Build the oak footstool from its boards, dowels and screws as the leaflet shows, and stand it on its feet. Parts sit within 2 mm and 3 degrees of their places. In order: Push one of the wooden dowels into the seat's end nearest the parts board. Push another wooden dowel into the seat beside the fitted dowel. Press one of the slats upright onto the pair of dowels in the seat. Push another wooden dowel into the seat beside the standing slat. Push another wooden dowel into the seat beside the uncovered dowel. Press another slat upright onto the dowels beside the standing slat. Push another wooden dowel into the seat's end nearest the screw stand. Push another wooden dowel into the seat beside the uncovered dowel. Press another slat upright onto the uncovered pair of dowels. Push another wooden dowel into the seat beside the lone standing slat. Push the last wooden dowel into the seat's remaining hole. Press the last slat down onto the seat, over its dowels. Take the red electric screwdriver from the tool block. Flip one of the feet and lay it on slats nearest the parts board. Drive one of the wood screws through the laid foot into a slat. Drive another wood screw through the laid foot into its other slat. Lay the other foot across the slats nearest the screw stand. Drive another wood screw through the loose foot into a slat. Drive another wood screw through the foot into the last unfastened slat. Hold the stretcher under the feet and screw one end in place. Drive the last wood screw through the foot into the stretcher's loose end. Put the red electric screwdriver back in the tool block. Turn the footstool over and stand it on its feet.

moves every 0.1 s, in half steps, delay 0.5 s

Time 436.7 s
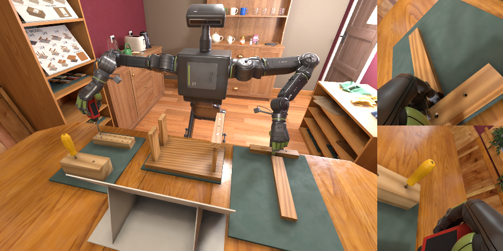C535 R389602432484598507437495422035t503520623i522568625m505572625r488576622l471584610e391564522 L604646413507600498523500597031t515485624i516421626m506457574r490460566l479461559e655564485

Lt500496500
Lt500496500
Lt500496500
Lt500496500
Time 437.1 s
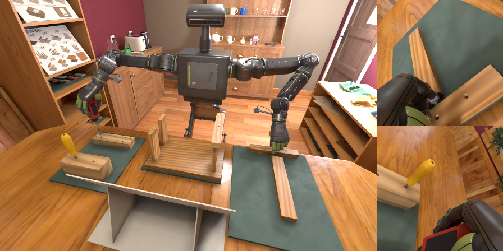C535 R389602432484598507437495422035t503520623i522568625m505572625r487576621l472583610e391564522 L604646413507600498523500597024t515479624i515423626m506457574r490460566l479461559e655564485

Lt500496500
Lt500498499i500504499
Lt500495498i500508499m500500498r500500498l500500499
Lt501491497i501512498m500500497r500500497l500500497
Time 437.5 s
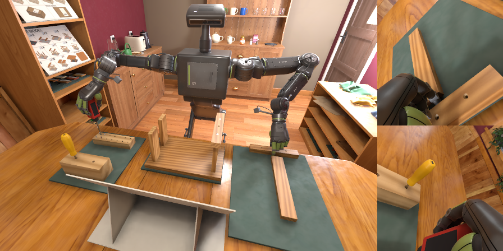C535 R389602432484598507437495422035t503520623i522568625m505572625r487576621l472583610e391564522 L604646413507600498523500597020t515474624i515422626m506457574r490460566l479461559e655564485

Lt501489497i501512498m500500497
Lt501488497m500500497r500500497l501499497
Lm500500497r500500497
Lm500500497r500500497l501499498
Lm500500497r500500497l500500498
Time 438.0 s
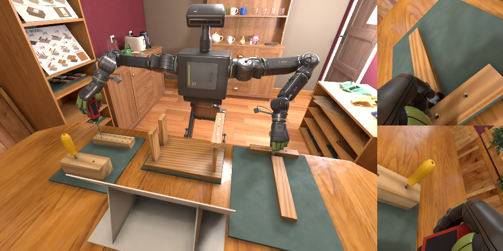C535 R389602432484598507437495422035t503520623i522568625m505572625r487576621l472583610e391564522 L604646413507600498523500597016t515472624i515425625m506456573r490460565l479461559e655564485

R501498501499502501500 L500484500
R503500503496502502500 L500460500m500500497r500499497l500500498
R502504504 L497440497500504500500e499490527
R499504504497500500500 L490428493500514500500
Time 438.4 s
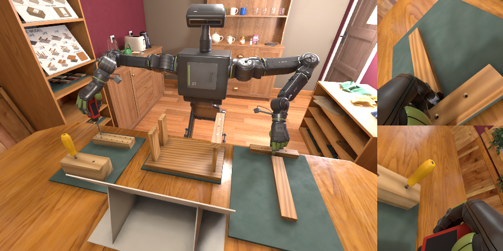C535 R389602432484598507437495422035t503520623i522568625m505572625r487576621l472583610e391564522 L604646413507600498523500597015t516472624i515425625m506456568r490460561l479460555e655564485

R497504503 L483428489500524500500t500489497m500499498r499499499l500499499
R497506500 L475438485500530500500
R499504499 L474444481500534500500
R499504499 L472446480501536501500r500499499l500499499
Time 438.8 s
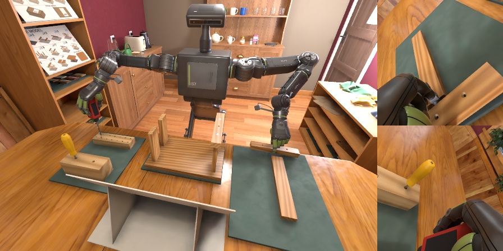C535 R389602433483598505437493423035t503520623i522568625m505572625r487576621l472583610e391565523 L603639413507600498524500597015t516472624i515425625m506456565r490459558l479460552e655562489

R500504500 L472448480501536501500
R501508501 L471446481500538500500
R500510500501500499500 L471444481500538500500
L471444481500536500500
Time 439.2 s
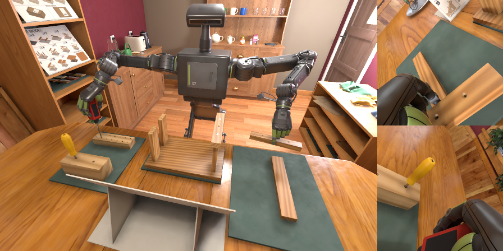C535 R389604433483598505437493423035t503520623i522568625m505572625r487576621l472583610e391566524 L598625410507600496545500590016t515471624i515425625m506455563r490458557l478459551e655560489

R500500500 L470448480500536500500
R499484501t505531491r500497500l499499500 L470446480500536500500
R499462499 L464450483500536500500
R500452500 L459454486500536500500
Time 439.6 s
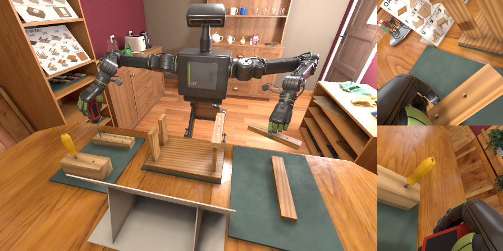C535 R389604433483598504437492423035t503520623i521568625m505572625r487576621l472583610e391566524 L593613406505600495568500574016t515471624i515425625m506455563r490458556l478458551e655563483

R501450501 L447460489500536500500
R501450501 L435466491499536501500
R500460500 L422476495500536500500
R499478501m501490497l501499500 L411482499500534500500e455514408
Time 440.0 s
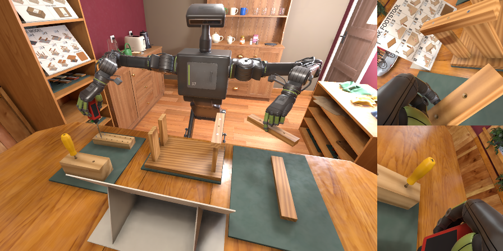C535 R389601433484599505437493423035t504520623i521568625m505572625r487577622l471582610e391565523 L585602402504600493585500552016t515471624i515425625m506455563r490458556l478458551e654567471

L402488499500534500500
L397490502500534500500
L395494503499532501500
L395494506499530501500
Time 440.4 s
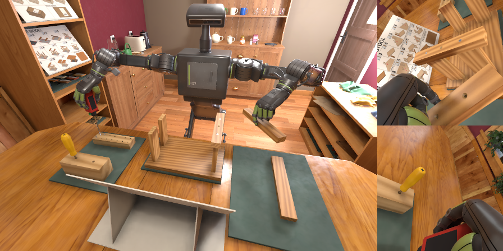C535 R389592433484599505437494423035t504520623i521568625m505572625r487577622l471582610e391563522 L571595400502600492596500527016t515471624i515425625m506455563r490458556l478458551e647572453

R503496503 L397496510499528501500
L399496512499522501500
L399498515499516501500e418494448
L402500520501512501500e421490456
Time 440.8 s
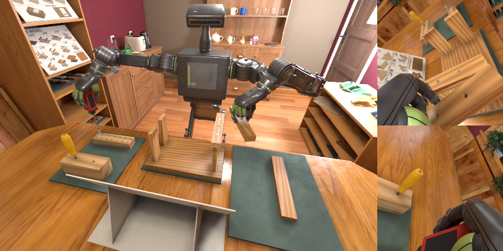C535 R388591433484599505437494423035t504520623i522568625m506572625r487577622l472582610e391563522 L549593399500600492600500502016t515471624i515425625m506455563r490458556l478458551e633575433

L402502523500508503500
L400502524499504501500
L400500524499504501500
L402502526499504501500
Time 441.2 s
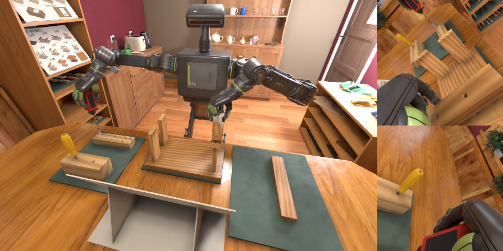C535 R388591433484599505437494423035t504520623i522568625m506572625r487577622l472582610e391563522 L525593401499600492599500484016t515471624i515425625m506455563r490458556l478458551e615575419

L400502524499504501500
L400502524499504501500
L403506524e408488496
Rt505531491m499491497r500496499l502499500 L410508523499502501500e417488501
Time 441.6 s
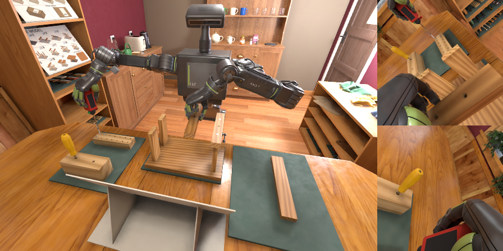C535 R388591433484599505437494423035t504520623i522568625m506572625r487577622l472582610e391563522 L503594406499600493598500479016t515471624i515425625m506455563r490458556l478458551e596574411

L424514519
L444522516500502503500
L468518511
L490508505
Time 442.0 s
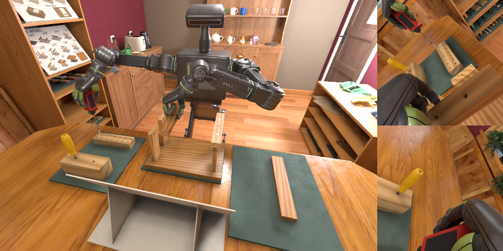C535 R388592433484599505437494423035t504520623i522568625m506572625r487577622l472582610e391563522 L480596411499600492597499477016t515471624i515425625m506455563r490458556l478458551e575572409

Ri499485495m500490497l499500500 L501498501t502489497r500499500
hold
hold
hold
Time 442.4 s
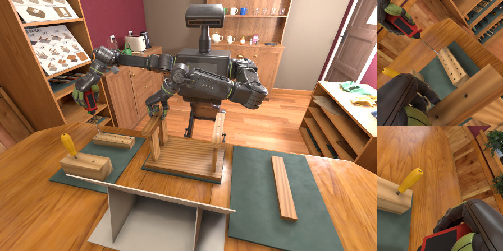C535 R388592433484599505437494423035t504520623i522568625m505572625r487576621l473581610e391563522 L467600415498600493597500475016t515471624i515425625m506455563r490458556l478458551e563573410

hold
R503494503 L504496501
L506496503
hold
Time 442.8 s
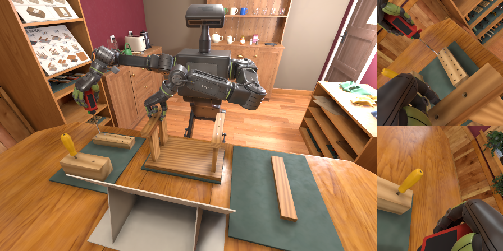C535 R389591433484599505437494423035t504520623i522568625m505572625r487576621l472581610e391563522 L466600415498600492597500475016t516471624i515425625m506455563r490457556l478458551e563573410

L503496503
hold
hold
L506502503497500500500
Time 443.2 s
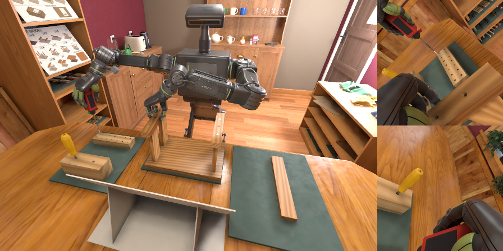C535 R388591433484599505437494423035t504520623i522568625m505572625r487576621l472581610e391563522 L467600415498600492597501475016t516471624i515425625m506455563r490457556l478458551e563573410

L510504504494500500500
L510504504
L506502503
L503502503
hold
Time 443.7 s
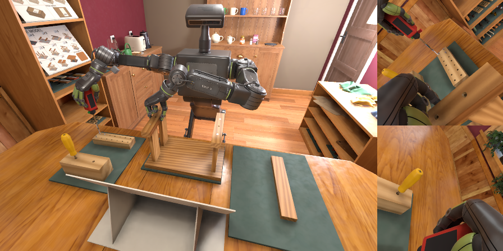C535 R388591433484599505437494423035t504520623i522568625m505572625r487576621l472581610e391563522 L467600415498600492597500475016t516471624i515425625m506455563r490457556l478458551e563573410

L501500501
Lt500489497i501512498
hold
hold
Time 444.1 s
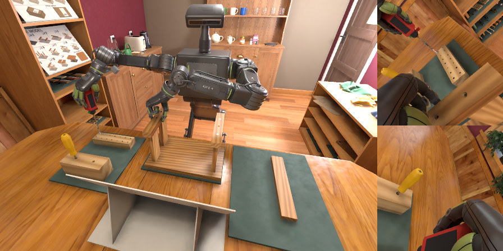C535 R388591433484599505437494423035t504520623i522568625m505572625r487576621l472581610e391563522 L468602415498599490597500475016t516471624i515425625m506455563r490457556l478458551e564574410

hold
hold
hold
hold
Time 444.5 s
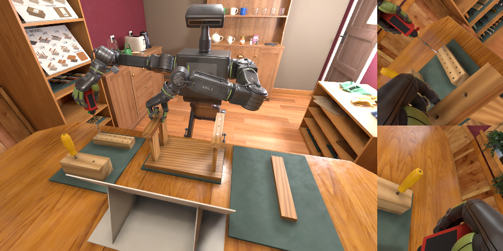C535 R388591433484599505437494423035t504520623i522568625m505572625r487576621l472581610e391563522 L468602415498599490597500475016t516471624i515425625m506455563r490457556l478458551e564574410

L503498503t500492498i501509499
Lt500497500i500503500
Lt500501500i500499500
Lt500503500i500497500
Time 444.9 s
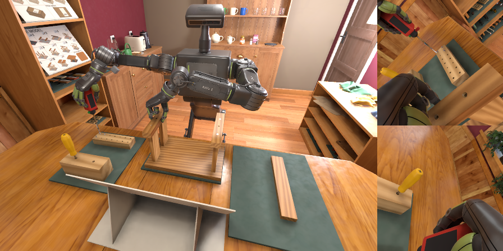C535 R388591433484599505437494423035t504520623i522568625m505572625r487576621l472581610e391563522 L468602415498599490597500475016t516471624i515425625m506455563r490457556l478458551e564574410

Lt500505500i500495500
Lt500518500i500488500m500501505r500502503l500502504
Lt500516500i500492500m500502507r500502506l500501503
Lt500511500i501498500m500501508r500501504l501502506
Lm500500506r500500502l500500503
Li500501500m500499504r500500502l500500503
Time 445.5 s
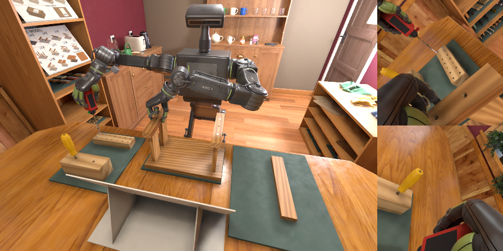C535 R388591433484599505437494423035t504520623i522568625m505572625r487576621l472581610e391563522 L468602415498599490597500475021t515475624i515422625m506455563r490457556l478458551e564574410

R507492501 Ll500500502
R525474496499496501500 Lr500500502
R546454489499492501500 Lm500500501r500500502
R563438485501490501500e505456466 L504488501r500500502l501500501
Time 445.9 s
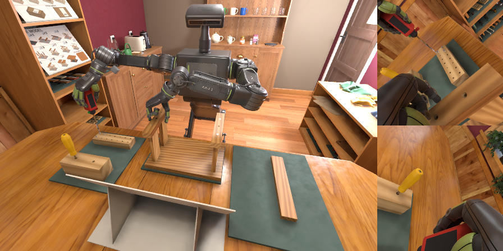C535 R388591433484599505437494423035t504520623i522568625m505572625r487576621l472581610e391563522 L468602415498599490597500475039t515490624i515416625m506457572r490459561l478460556e564574410

R572430482501490501500e507448460 L504474501r500500502
R574428482500490500500e511446459 L508452500
R576428481500488500500 L520440499r500501501l500501501
R573426481501488501500 L554454495
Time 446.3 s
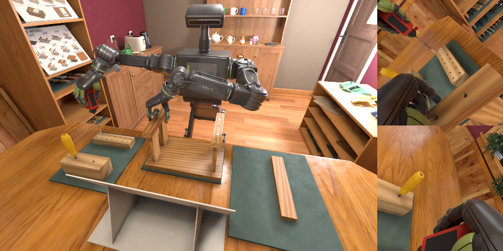C535 R393587432483599504439493421035t504520623i522568625m505572625r487576621l472581610e392561520 L468602415498599490597500475040t515491624i515416625m506456574r490459564l478460558e564574410

R573426481501488501500 L586480490499500501500
R576426481500488500500 L604496488
R576428481500488500500 L607500488
R579434478500486500500e535446459 L604500488499502499500e592508510
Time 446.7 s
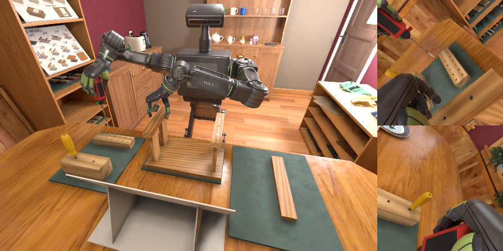C535 R409572427483598503446493416035t504520623i522568625m505572625r487576621l472581610e394549510 L469593415498599490597500475040t515491624i515416625m506456574r490459565l479461559e565569409

R580442473500484500500e540446460 L601500488e592506515
R584452469500480500500e541454456 L603498490e591510522
R587464463500476500500e539466452 L603500490e589512528
R589478457500472500500e539474449 L604502488
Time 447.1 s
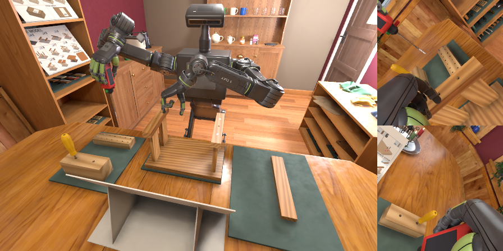C535 R425557422482598502453493412035t504520623i522568625m505572625r487576621l472581610e400537500 L490591412496599489597501475040t515491624i515416625m506456574r490460566l479461560e584572409

R591490456499472501500e539480449 L603500487500500500500
R589500455497472500500e538486451 L601500488
R582506456499472499500e535494451 L603500490
R560520465500480500500e523502461 L603500490
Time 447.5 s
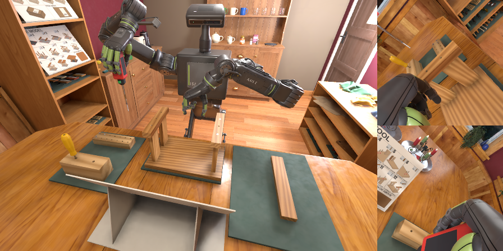C535 R443547415482598499467494406035t504520623i522568625m505572625r487576621l472581610e409527490 L512591409497599488597500475040t515491624i515416625m506456574r490460566l479461560e604574414

R535532478500490500500e510508474 L601500488
R514524491t504532490r500497500l501499500 L599508488
L594520490499500499500
L590536491
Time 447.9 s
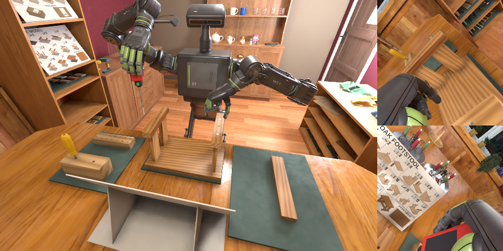C535 R462547404483598495488493401035t504520623i522568625m505572625r487576621l472581610e417524479 L535592406496599488597501475040t515491624i515416625m506456574r490460566l479461560e623576424

L583552493
L579558492
L578560490
L576560492
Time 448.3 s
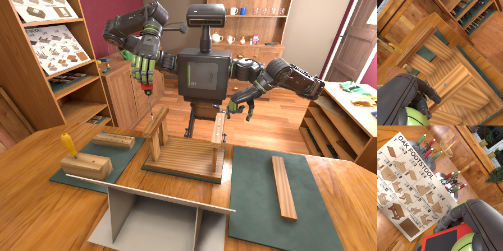C535 R467553400483598495493494400035t504520623i522568625m505572625r487577622l472581610e419525476 L557595403496599487597501475040t515491624i515416625m506456574r490460566l479461560e638576438

L579562492
L578562493
L578560493
L575564493
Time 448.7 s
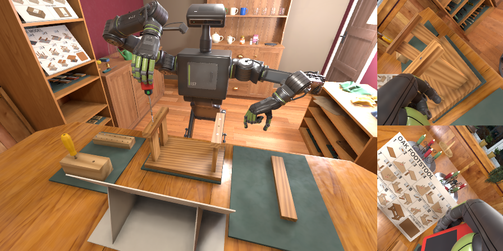C535 R467552401483598495493493400035t504520623i522568625m505572625r487577622l472580610e419525476 L575607401496599487597500475040t515491624i515416625m506456574r490460566l479461560e647575452

L566564494497502500500
L545562496
L523556499
L506532503
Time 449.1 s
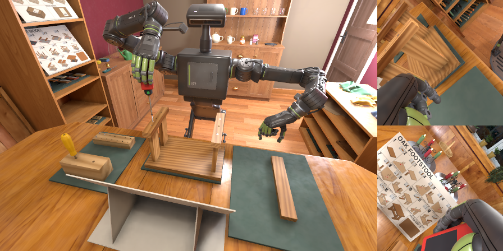C535 R467552401483598495493493400035t504520623i522568625m505572625r487577622l472580610e419525476 L593621399496599487597500475040t515491624i515416625m506456574r490460566l479461560e651573461

L500508503
hold
hold
hold
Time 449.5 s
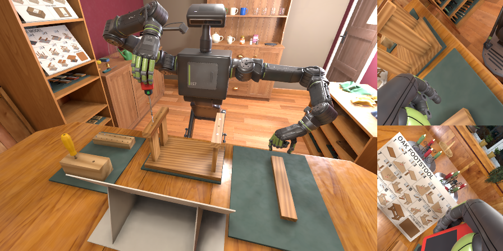C535 R467552401483598495493493400035t504520623i522568625m505572625r487577622l472580610e419525476 L603635397496599486597500474040t515491624i515416625m506456574r490460566l479461560e651573462

hold
Rt504531491l499500500 L496498502
R497496503 L494498503
hold
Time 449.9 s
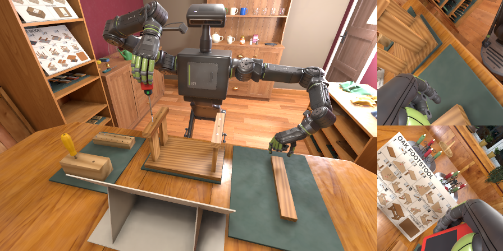C535 R467552401483598495493493400035t504520623i522568625m505572625r487577622l472580610e419525476 L603637397496599486597500474040t515491624i515416625m506456574r490460566l479461560e651573462

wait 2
R493504504499500499500 L499496501
R489512503
R487512502
R492508500r500496499l501499500
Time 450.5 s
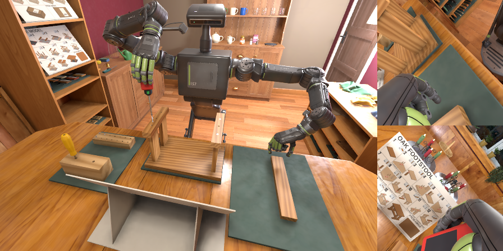C535 R467552401483598495493493400035t504520623i522568625m505572625r487577622l471581610e418525476 L603637397496599486597500474040t515491624i515416625m506456574r490460566l479461560e651573462

R496508502
R499506501
R500502503
hold
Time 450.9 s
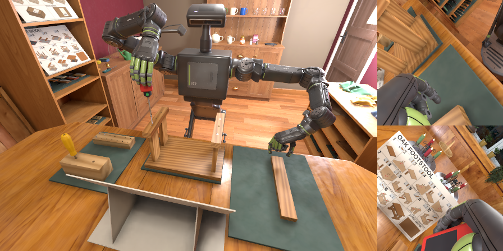C535 R465555401484598494492493401035t504520623i522568625m505572625r487577622l471581610e417527477 L603637397496599486597500474040t515491624i515416625m506456574r490460566l479461560e651573462

hold
hold
R497502503
R497510503
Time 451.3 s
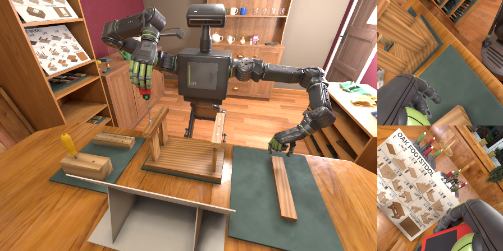C535 R465557400484598494493493401035t504520623i522568625m505572625r487576621l472580610e416528476 L603637397496599486597500474040t515491624i515416625m506456574r490460566l479461560e651573462

R497516503
R497518503
R499516504
R499510504
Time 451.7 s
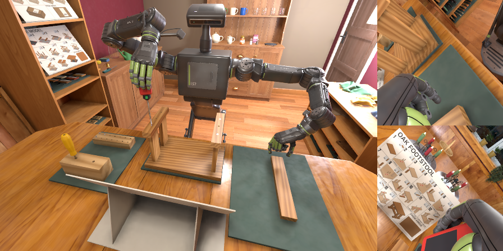C535 R465557400484598494493493401035t504520623i522568625m505572625r487576621l472580610e416528476 L603637397496599486597500474040t515491624i515416625m506456574r490460566l479461560e651573462

R499506504
R499506504
R497508503
R497510503
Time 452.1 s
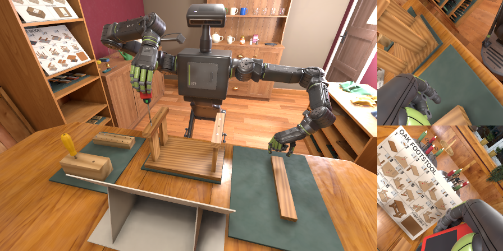C535 R465562400484598494493493401035t504520623i522568625m505572625r487576621l472580610e415530476 L603637397496599486597500474040t515491624i515416625m506456574r490460566l479461560e651573462

R497512503
hold
R496512502
hold
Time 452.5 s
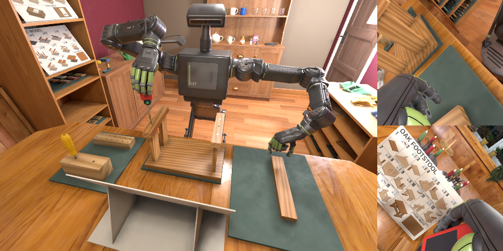C535 R465562401483598493493492401035t504520623i521568625m505572625r487576621l472580610e414530476 L603637397496599486597500474040t515491624i515416625m506456574r490460566l479461560e651573462

hold
R496514502
hold
R496516502
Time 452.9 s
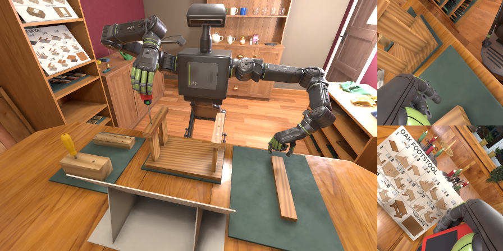C535 R465563401484598493493492401035t503520623i521568625m505572625r487576621l472580610e414530476 L603637397496599486597500474040t515491624i515416625m506456574r490460566l479461560e651573462

hold
hold
Rt506532491r501497500
hold
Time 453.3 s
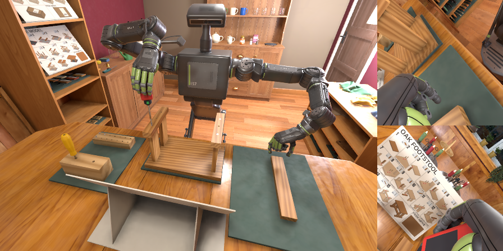C535 R465563401484598493493492401035t503520623i522568625m505572625r487576621l472580610e414530476 L603637397496599486597500474040t515491624i515416625m506456574r490460566l479461560e651573462

hold
hold
R496516502
hold
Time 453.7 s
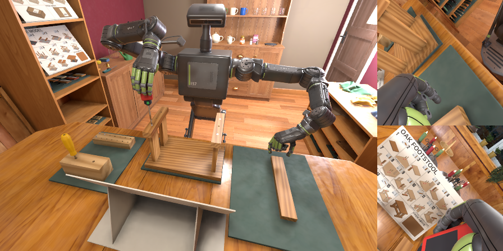C535 R465563401484598493493492401035t503520623i522568625m505572625r487577621l472580610e414531476 L603637397496599486597500474040t515491624i515416625m506456574r490460566l479461560e651573462

hold
hold
R496516502t507532491m499490497
hold
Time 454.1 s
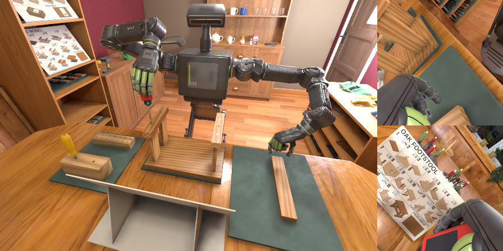C535 R465563401484598493493492401035t503520623i522568625m505572625r487577621l472580610e414531476 L603637397496599486597500474040t515491624i515416625m506456574r490460566l479461560e651573462

hold
R494516500
hold
hold
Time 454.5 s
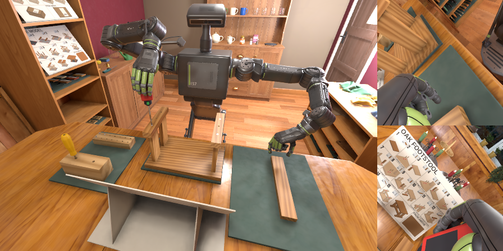C535 R465563401484598493493492401035t503520623i522568625m505572625r487577621l472580610e414531476 L603637397496599486597500474040t515491624i515416625m506456574r490460566l479461560e651573462

hold
R494526503t508532491
R496536504e497506500
R496538504t514532491i499487496
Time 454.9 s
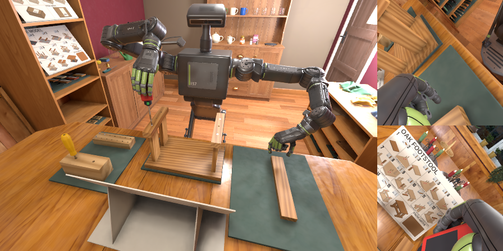C535 R465563401484598493493492401035t503520623i522568625m505572625r487577621l472580610e414531476 L603637397496599486597500474040t515491624i515416625m506456574r490460566l479461560e651573462

R493538502
hold
hold
R494538497
